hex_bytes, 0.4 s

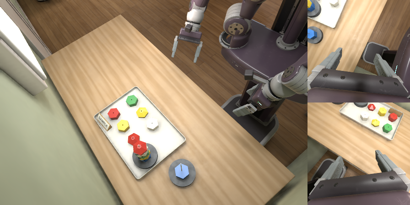R 31 774 679, -32 75 -58, -95 -21 24, 94. L 227 708 384, -37 90 22, 62 7 78, 94. Base. Camera 923, -12 86 50, 99 14 0

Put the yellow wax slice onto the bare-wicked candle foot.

A30A69B0A75E88797C000800800800800800800000800800800
